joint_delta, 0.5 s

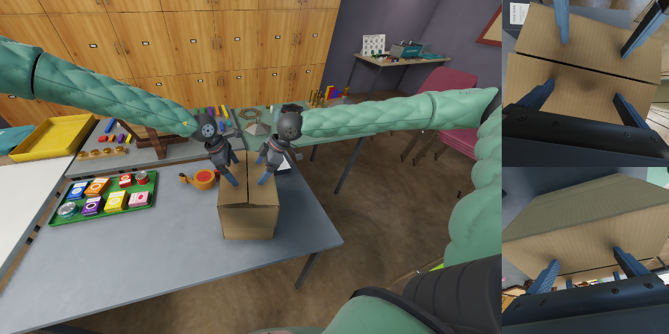R joints 99 65 -111 129 90 -52 -13, 613 -216 257, 12 41 -90, -96 27 0, 100. L joints 113 17 -126 111 -61 34 145, 639 -128 257, -11 -41 -91, -96 27 0, 109. Torso joints 746. Base. Camera 142 -29 750, 69 -22 -68, -31 -95 0

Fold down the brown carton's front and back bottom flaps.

R521512521510529469495499 L521518515510520523496460 B500500500
